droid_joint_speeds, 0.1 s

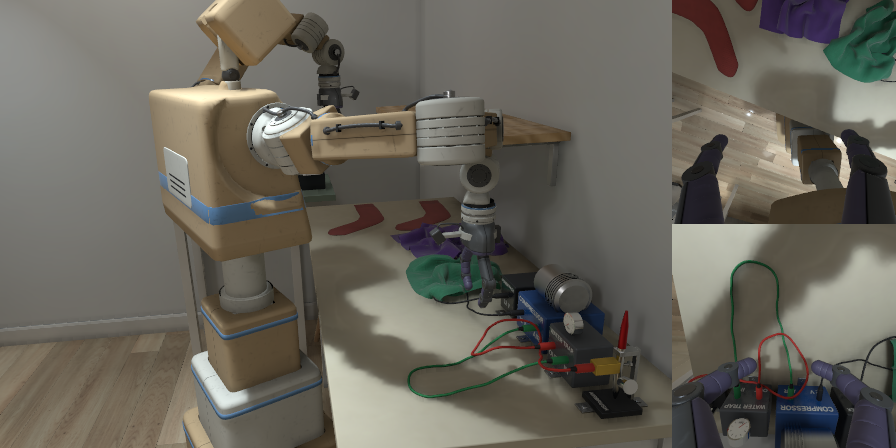R joints 117 74 -121 119 -81 3 68, 294 -446 137, 0 0 -100, 42 91 0, 59, tips 0 -38 138, 0 38 139. L joints 144 16 -115 106 -68 46 -93, 344 159 344, 0 0 -100, 0 -100 0, 126, tips 0 75 146, 0 -74 147. Torso joints 525. Base. Camera -366 -1106 581, 47 83 -31, 86 -50 -5

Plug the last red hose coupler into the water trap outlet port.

done
